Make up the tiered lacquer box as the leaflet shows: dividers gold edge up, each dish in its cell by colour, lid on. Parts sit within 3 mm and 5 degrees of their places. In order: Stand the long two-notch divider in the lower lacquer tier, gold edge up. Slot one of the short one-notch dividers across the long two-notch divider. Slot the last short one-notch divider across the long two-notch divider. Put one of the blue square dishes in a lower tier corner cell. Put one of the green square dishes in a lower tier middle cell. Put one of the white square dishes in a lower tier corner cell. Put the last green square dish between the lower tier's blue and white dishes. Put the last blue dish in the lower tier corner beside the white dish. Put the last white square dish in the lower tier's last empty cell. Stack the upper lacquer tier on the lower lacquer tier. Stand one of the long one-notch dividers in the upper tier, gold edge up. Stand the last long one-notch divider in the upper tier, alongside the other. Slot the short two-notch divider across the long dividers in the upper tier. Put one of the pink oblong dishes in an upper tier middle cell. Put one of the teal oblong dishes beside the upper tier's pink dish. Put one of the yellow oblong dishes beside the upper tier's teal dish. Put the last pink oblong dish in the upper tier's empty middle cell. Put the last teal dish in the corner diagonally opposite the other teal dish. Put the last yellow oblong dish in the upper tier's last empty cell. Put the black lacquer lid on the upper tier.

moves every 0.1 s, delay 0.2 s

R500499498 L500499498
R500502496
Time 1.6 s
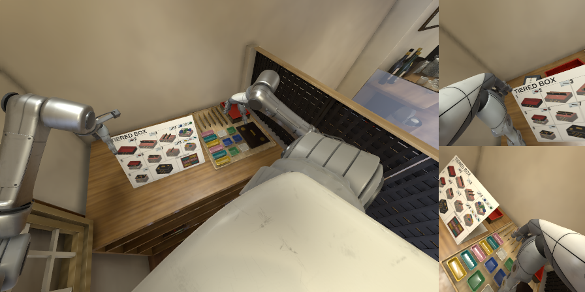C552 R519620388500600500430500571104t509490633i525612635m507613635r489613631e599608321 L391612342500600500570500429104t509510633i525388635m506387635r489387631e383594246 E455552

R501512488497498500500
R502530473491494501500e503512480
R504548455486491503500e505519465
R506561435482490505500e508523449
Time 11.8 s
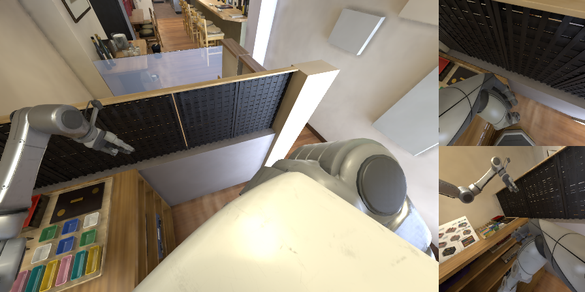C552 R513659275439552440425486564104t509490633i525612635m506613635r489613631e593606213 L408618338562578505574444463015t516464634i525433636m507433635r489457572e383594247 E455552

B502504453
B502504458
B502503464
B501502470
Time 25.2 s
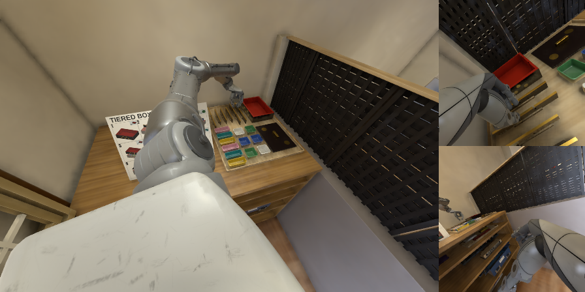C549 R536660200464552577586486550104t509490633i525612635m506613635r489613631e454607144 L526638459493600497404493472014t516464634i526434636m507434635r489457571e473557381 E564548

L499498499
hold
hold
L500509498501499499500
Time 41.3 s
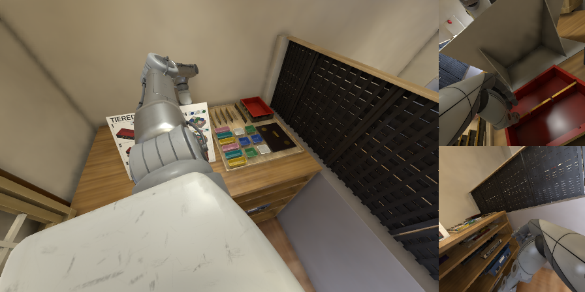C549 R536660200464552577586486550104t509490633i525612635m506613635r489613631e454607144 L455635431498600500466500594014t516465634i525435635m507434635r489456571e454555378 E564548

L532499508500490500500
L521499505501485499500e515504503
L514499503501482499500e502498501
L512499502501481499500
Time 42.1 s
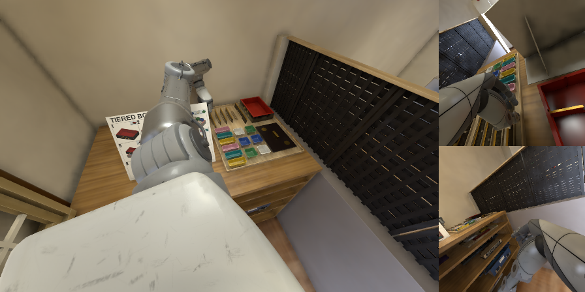C549 R536660200464552577586486550104t509490633i525612635m506613635r489613631e454607144 L479635439499600499433500574014t516465634i525435635m507434635r489456571e461558380 E564548

L510498502501481499500
L510498502501480499500
L510499501500481499500
L511499502500481499500e485493495
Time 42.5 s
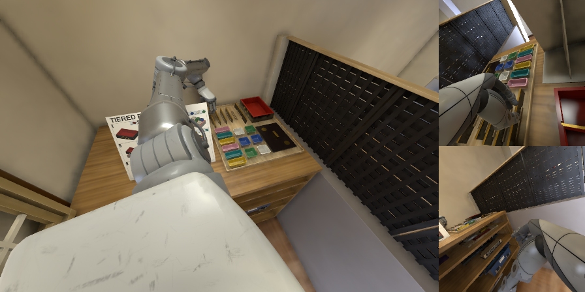C549 R536660200464552577586486550104t509490633i525612635m506613635r489613631e454607144 L483635440499600500417500555014t516465634i525435635m507434635r489456571e455554378 E564548

L511499503501481499500e483493494
L511499502501481499500e483492494
L511498502501481499500e485492495
L511500502501481500500e485494493
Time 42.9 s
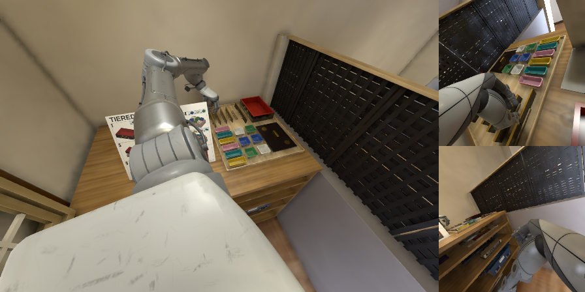C549 R536660200464552577586486550104t509490633i525612635m506613635r489613631e454607144 L488635442500600499403500525014t516465634i525435635m507434635r489456571e447548376 E564548

L511500502501481500500e490491496
L512500503501481499500
L513501503501481499500
L512503502501483500500
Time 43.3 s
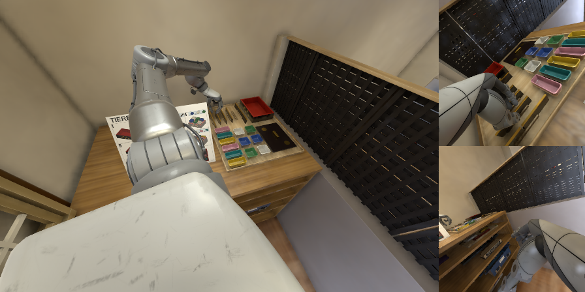C549 R536660200464552577586486550104t509490633i525612635m506613635r489613631e454607144 L494636443500600500400500496014t516465634i525435635m507434635r489456571e443545374 E564548

L509508501501487500500
L505508501501491500500
hold
hold
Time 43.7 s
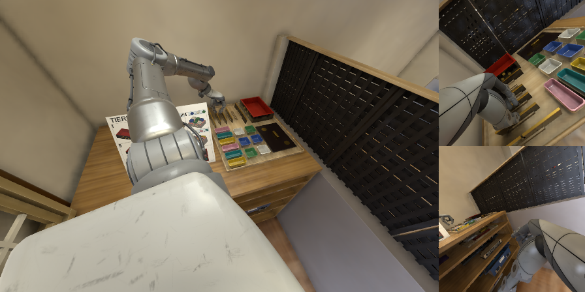C549 R536660200464552577586486550104t509490633i525612635m506613635r489613631e454607144 L498638445500600500404500474014t516465634i525435635m507434635r489456571e443543374 E564548

L500499498
hold
hold
L501510498
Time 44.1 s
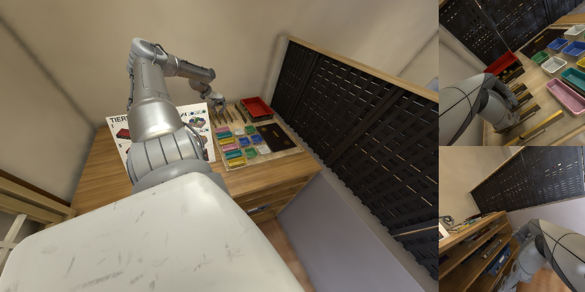C549 R536660200464552577586486550104t509490633i525612635m506613635r489613631e454607144 L498639445500600501404501472014t516465634i525435635m507434635r489456571e443542374 E564548

L502521496
L501523497499500500500
L500517499
L500509499
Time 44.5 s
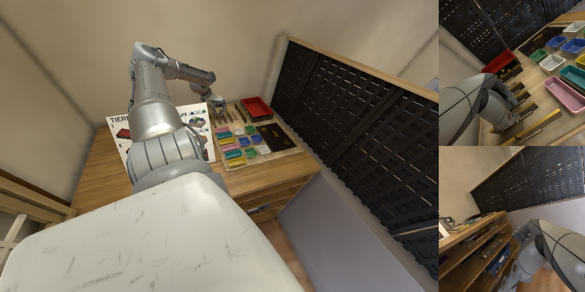C549 R536660200464552577586486550104t509490633i525612635m506613635r489613631e454607144 L499645444500600500404500472014t516465634i525435635m507434635r489456571e443548374 E564548

hold
L500499498
hold
hold
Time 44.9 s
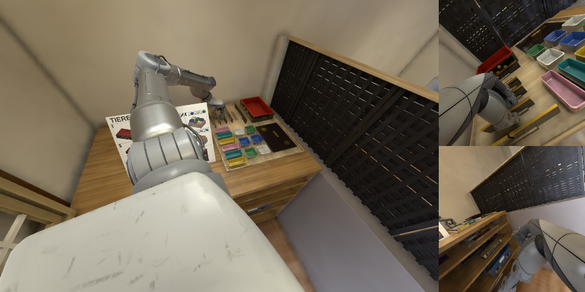C549 R536660200464552577586486550104t509490633i525612635m506613635r489613631e454607144 L499649444500600500404500472014t516465634i525435635m507434635r489456571e443551374 E564548

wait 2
L500498500
hold
L500499499
hold
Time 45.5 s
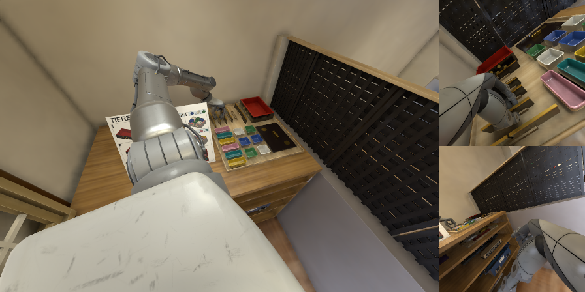C549 R536660200464552577586486550104t509490633i525612635m506613635r489613631e454607144 L499649444500600500404500472014t516465634i525435635m507434635r489456571e444551374 E564548

hold
Lt500497500i500503500m500503500
Lt501496500i500504500m500505500
Li500504500m500505500
Lt501496500i500505500m500505500
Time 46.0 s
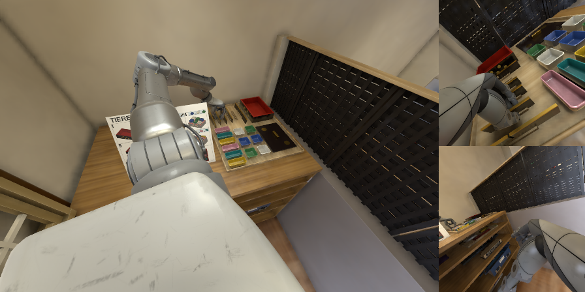C549 R536660200464552577586486550104t509490633i525612635m506613635r489613631e454607144 L499649444500600500404500472010t516463634i525437635m507437635r489456571e443551374 E564548

Li500505500m500505500
Lt501497500i500505500m500505500
Lt500499500i500501500m500501500
Lt501491497i499503498m500503498r500500499
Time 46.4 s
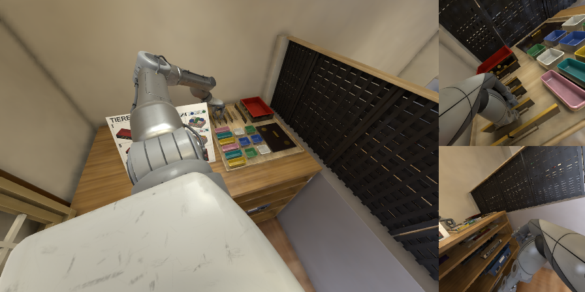C549 R536660200464552577586486550104t509490633i525612635m506613635r489613631e454607144 L499649444500600500404500472002t517460634i526442636m507442636r489456571e443551374 E564548

Lt502483494i498506497m499506496r500500497
Lt502479492i498509496m499509495
Lt502481492m499509495r500500497
Lt502481492i498510496m499510495r500500497
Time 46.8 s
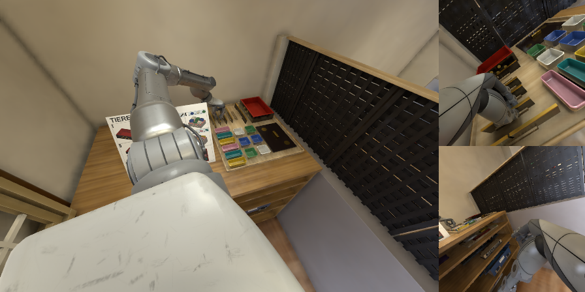C549 R536660200464552577586486550104t509490633i525612635m506613635r489613631e454607144 L499649444500600500404500472000t517458634i525442635m507442635r489456569e443551374 E564548

Lt501481493r500500497
Lt501482493r500500497
Lt501481493m500510495r500499497
L500494499t501481492r500499497
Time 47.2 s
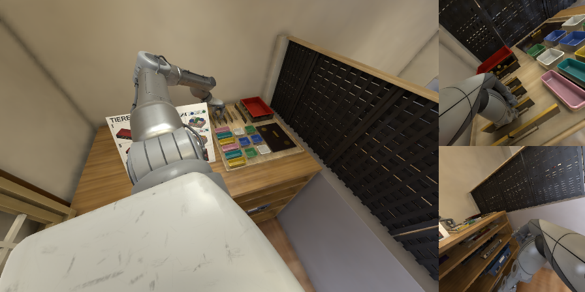C549 R536660200464552577586486550104t509490633i525612635m506613635r489613631e454607144 L499649444500600500404500472000t517457634i526442635m506442635r489456565e443551374 E564548

L500486499t501481492r500499497
L500477499t501481492
L500471498t501481493r500499498
L500475498t501482493
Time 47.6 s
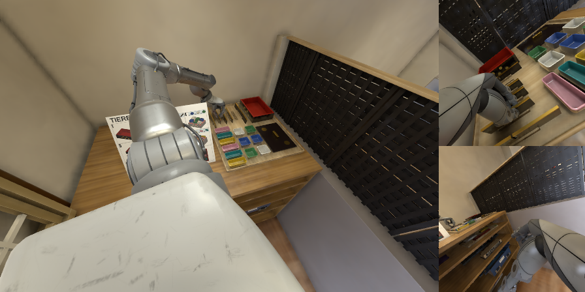C549 R536660200464552577586486550104t509490633i525612635m506613635r489613631e454607144 L499644444500600500404500472000t517457634i526442635m507442635r489455562e443546374 E564548

Lt501482493r500499499
L501497500t501481492
Lt501481492
L500499499t501481492
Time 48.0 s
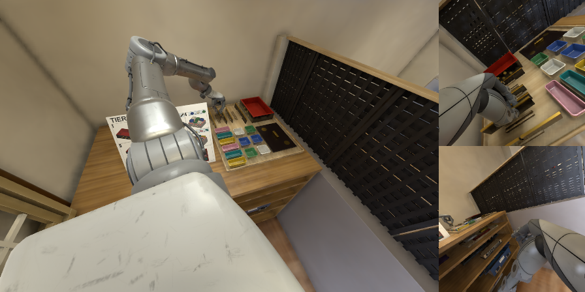C549 R536660200464552577586486550104t509490633i525612635m506613635r489613631e454607144 L499638444500600500404500472000t517457634i526442635m507443635r489454560e443542374 E564548

Lt501482492
Lt501482493e495506498
Lt501482493e490513497
Lt501481493e487516495
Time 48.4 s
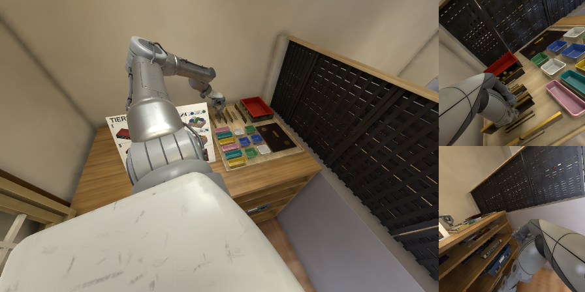C549 R536660200464552577586486550104t509490633i525612635m506613635r489613631e454607144 L499637444500600500404500472000t517457633i526442635m507443635r489454560e442542373 E564548

Lt501481493e487518495
Lt501481492e486523495
Lt501481492e485527493
Lt500481492e487531493
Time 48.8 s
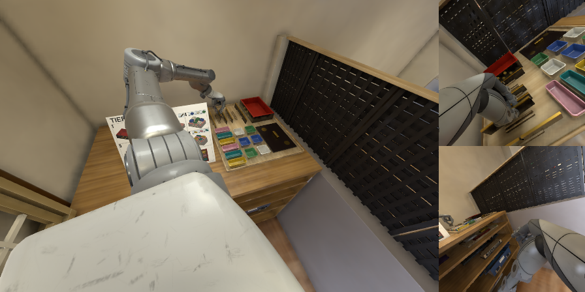C549 R536660200464552577586486550104t509490633i525612635m506613635r489613631e454607144 L499638444500600499404500472000t517457634i526442635m507443635r489454560e436550371 E564548

Lt500482493e488535491
Lt500482493e492538492
Lt500482493e495542490
Lt500482493e500544490
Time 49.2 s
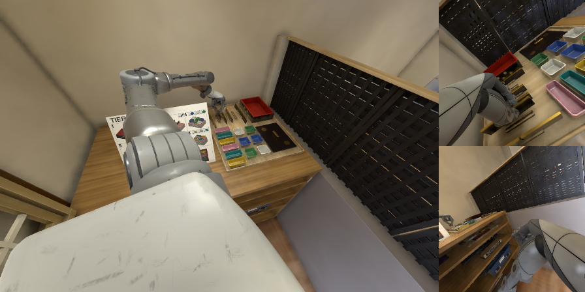C549 R536660200464552577586486550104t509490633i525612635m506613635r489613631e454607144 L498638444500600499404500472000t517457634i526442635m507443635r489454560e431564368 E564548

Lt500482492e506545491
Lt500482492e511545491
Lt500482493e517543492
L500500500500500500500t500482493
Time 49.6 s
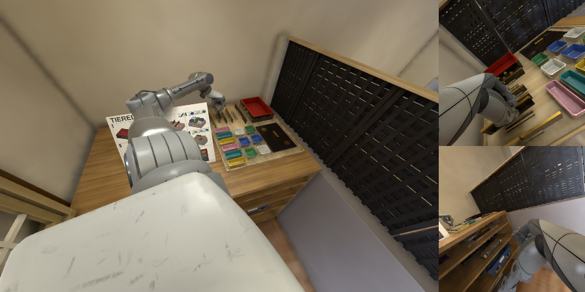C549 R536660201464552577586486550104t509490633i525612635m506613635r489613631e454607144 L499636445501600501404501472000t517457633i526442635m507443635r489454560e432582364 E564548

Lt500482493
Lt500481493
Lt500481493
Lt500481493
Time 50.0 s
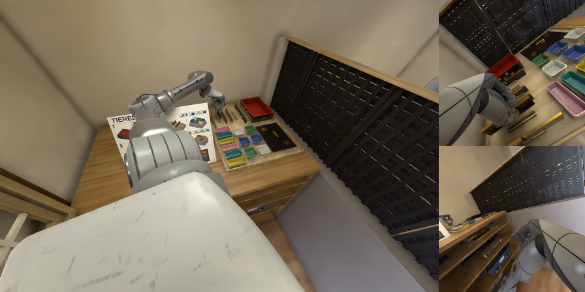C549 R536660201464552577586486550104t509490633i525612635m506613635r489613631e454607145 L498636446501600501404501472000t517457634i526442635m507443635r489454560e432582365 E564548

L501501501t500481492
Lt500481492e499495501
L501501500t500481492e497491501
Lt500482493e497490502
Lt500482493
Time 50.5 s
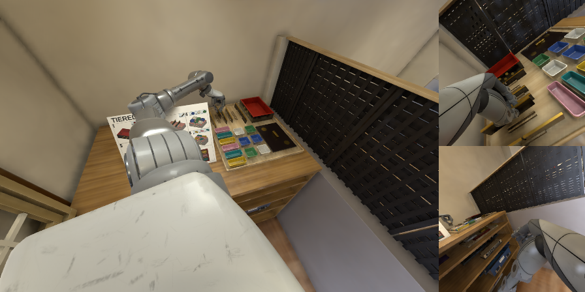C549 R536660201464552577586486550104t509490633i525612635m506613635r489613631e454607144 L498636445501600500404501472000t517457634i526442635m507443635r489454560e431580365 E564548

Lt500482493
Lt500482493
Lt499482493
Lt499482493
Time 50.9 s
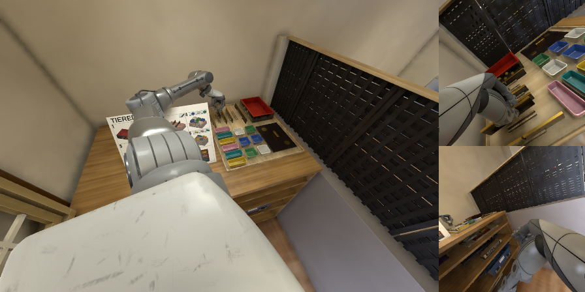C549 R536660200464552577586486550104t509490633i525612635m506613635r489613631e454607144 L498636445501600500404501472000t517457634i526442635m507443635r489454560e431578365 E564548

Lt499482493e498487503
Lt499482493e497468507
Lt499482493e499458509
Lt499482492e504459510
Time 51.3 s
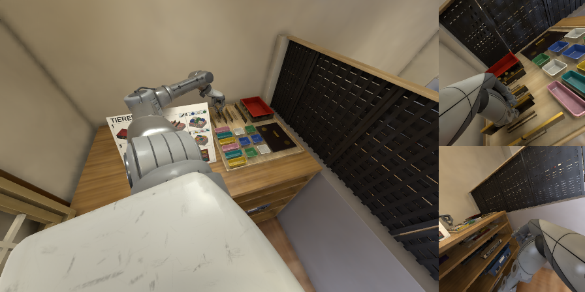C549 R536660200464552577586486550104t509490633i525612635m506613635r489613631e454607144 L498636445501600500404501472000t517457634i526442635m507443635r489454560e430572366 E564548

Lt499482493e507462508
Lt499482493e512465509
Lt499482493e514470508
Lt499482493e514474506
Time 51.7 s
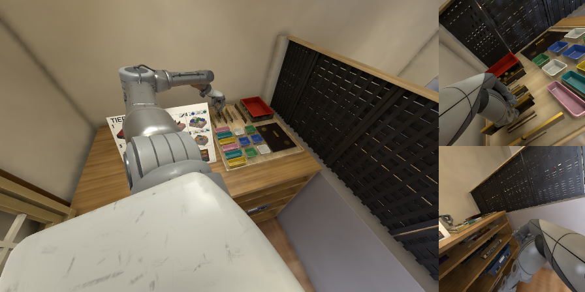C549 R536661200464552577586486550104t509490633i525612635m506613635r489613631e454607144 L498637445501600500404501472000t517457633i526442635m507443635r489454560e433555370 E564548

Lt499482493e512482505
Lt499482493
Lt499482493
Lt499482493
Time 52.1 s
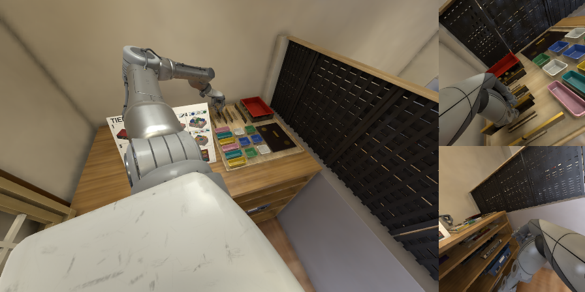C549 R536660200464552577586486550104t509490633i525612635m506613635r489613631e454607144 L498636445501600501404501472000t517457634i526442635m507443635r489454560e438546372 E564548

Lt499482493
Lt499482493
R500498499 Lt499482493
R500495499e500495501 Lt499482493e501500501
R500491499e500490501 L500500499t499482493e501500501
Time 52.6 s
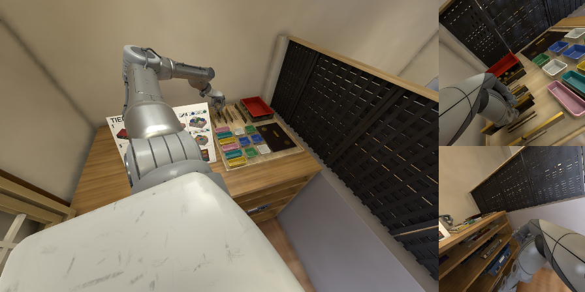C549 R536660200464552577586486550104t509490633i525612635m506613635r489613631e454607144 L498636445501600500404501472000t517457634i526442635m507443635r489454560e438546372 E564548

R501488499e500487501 Lt499482493e501500501
R501485499e500484501 Lt499482493e501500501
R500483499e500482501 Lt499482493e501499501
R500482499e499481501 Lt498482493e501499500
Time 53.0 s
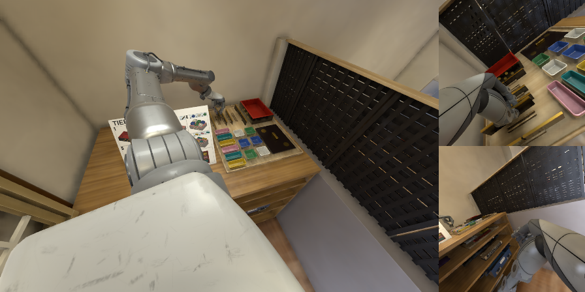C549 R536660200464552577586486550104t509490633i525612635m506613635r489613631e454607144 L498642445501600500404501472000t517457634i526442635m507443635r489454560e438551372 E564548

R500483499e499483500 Lt498482493e501499500
R500484499e499484500 L500498499t498482493e502499500
R500487499e500487501 Lt498482493e502499500
R500491499e500491501 Lt498482493
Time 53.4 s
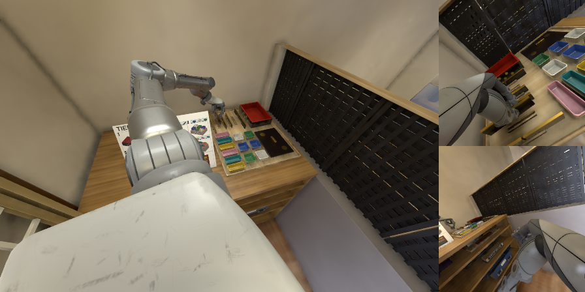C549 R536660200464552577586486550104t509490633i525612635m506613635r489613631e454607144 L498649445501600500404501472000t517457634i526442635m507443635r489454560e439557372 E564548

Re500496501 Lt498482493
Lt498482493
Lt498482493
Lt498482493
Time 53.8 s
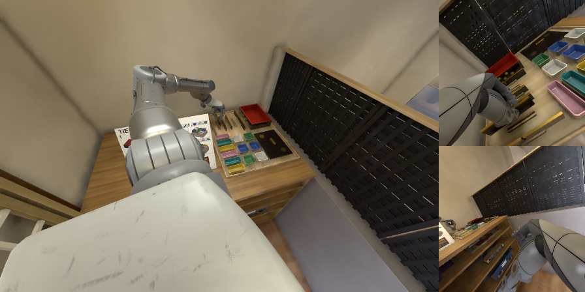C549 R536660200464552577586486550104t509490633i525612635m506613635r489613631e454607144 L498652445501600500404501472000t517457634i526442635m507443635r489454560e439559372 E564548

Lt498482493
Lt498482493
L502498499t498482493 B500500501
L505498498t498482493 B500500503
L509498498500501500500t498482493 B500500505
L513499498500502500500t498482493 B500500507
L516499498500502500500t498482493 B500500510
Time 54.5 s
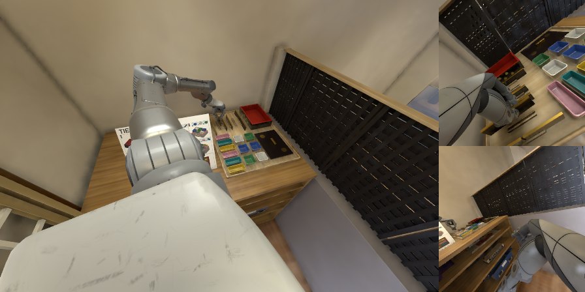C549 R536660200464552577586486550104t509490633i525612635m506613635r489613631e454607144 L500651445501600500404501472000t517457634i526442635m507443635r489454560e440559373 E564548

L519499498500503500500t498482493 B500500512
L523499497500503500500t498482493 B500500514
L526499496501503500500t498482493 B500500516
L528498495501504500500t498482493 B500501518
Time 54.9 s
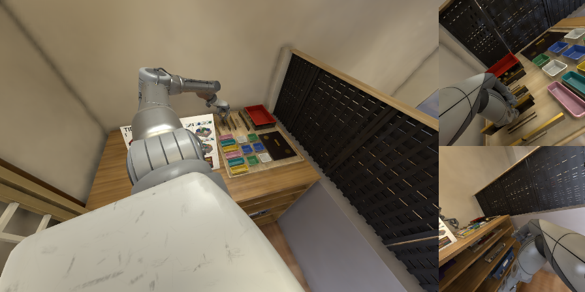C549 R536660200464552577586486550104t509490633i525612635m506613635r489613631e454607144 L509652444501600500403501476000t517457634i526442635m507443635r489454560e444562374 E564548

L530498495500504500500t498482493 B500501519
R500499500 L532499495500504500500t497482493 B500500521
L533499494501504500500t497482493 B500500522
L535498492501504499500t497482493 B500500523
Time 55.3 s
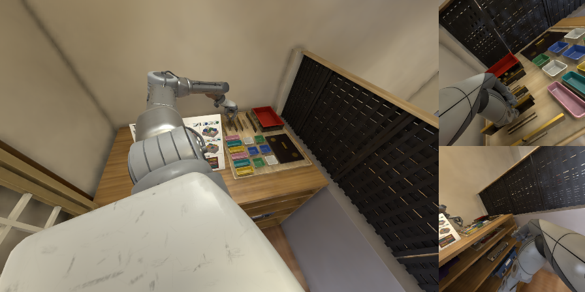C549 R536660200464552577586486550104t509490633i525612635m506613635r489613631e454607144 L522652443501600500402501482000t517457634i526442635m507443635r489454560e450566376 E564548

L535498491500505499500t497482493m499509496 B500500523
L536499491500505500500t497482493e523508504 B500500523
L536499491500505500500t497482493 B500500523
L535498490500504500500t497482493m500509495 B500500523
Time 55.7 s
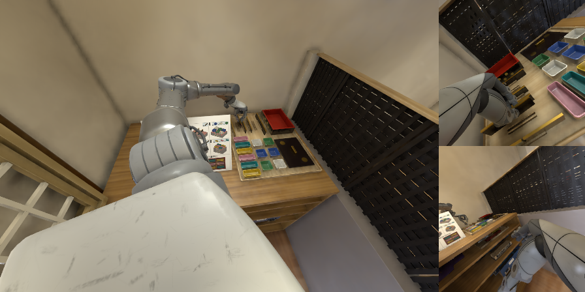C549 R536660200464552577586486550104t509490633i525612635m506613635r489613631e454607144 L537652439501600500401501489000t517458634i526442635m506443635r489454560e459570377 E564548

L533498490501504500500t497482493 B500500523
L532498489501504499500t497482493 B500501522
L530498489500504499500t497482493m499508495 B500501521
L528498490500504500500t497482493 B500500519
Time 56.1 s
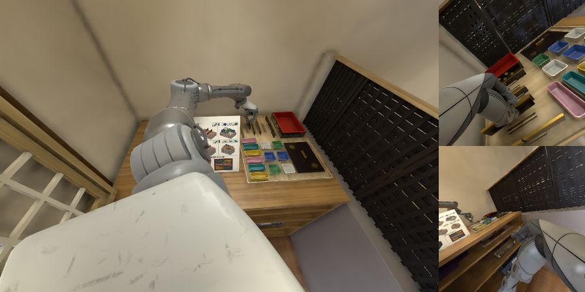C549 R536660201464552577586486550104t509490633i525612635m506613635r489613631e453607144 L552652435501600500400501496000t517458634i526442635m507443635r489454560e468574378 E564548

L526499490500504500500t497482493 B500500518
L524498490501503500500t497482493 B500500516
L520498491501503500500t497482493 B500500514
L517498492t497482493 B500500512
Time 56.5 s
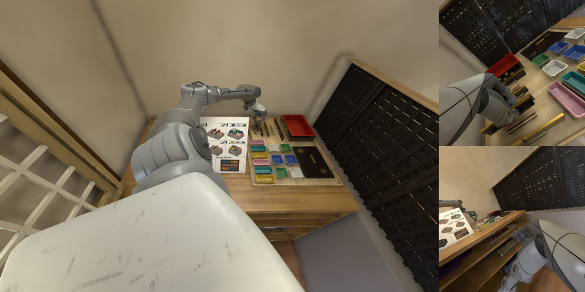C549 R536660200464552577586486550104t509490633i525612635m506613635r489613631e453607144 L564652431501600500400501501000t517458634i526442635m507443635r489454560e476577378 E564548

L513499493500502500500t497482493 B500500511
L511498494t497482493 B500500508
L507498495500501500500t497482493 B500500505
L504498497t497482493 B500500503
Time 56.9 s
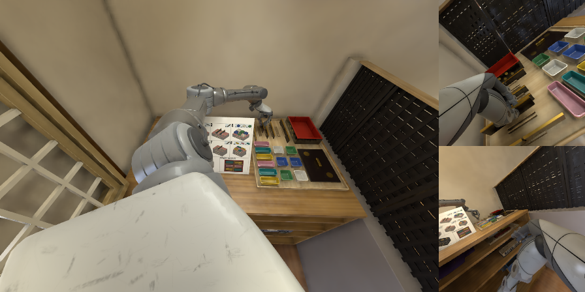C549 R536660201464552577586486550104t509490633i525612635m506613635r489613631e453607144 L570652429501600500400501505000t517458634i526442635m507443635r489454560e481578378 E564548

Lt497482493
Lt497482493
Lt497482493
Lt497482493
Lt496482493
Lt496482493
Lt496482493
Lt496482493
